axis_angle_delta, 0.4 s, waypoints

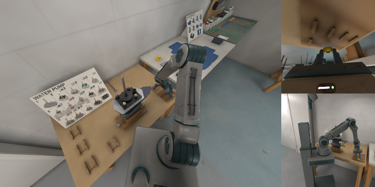R 523 -51 31, -9 -64 -77, 99 -15 0, 31. Base. Head 9 55. Camera -5 161 740, 57 9 -82, 15 -99 0

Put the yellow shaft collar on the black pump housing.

position: -3.1 5.4 13.4; rotation: 0.10 0.98 -0.18 0.1; gripper: 2.9
base: 0.0 0.0 0.0
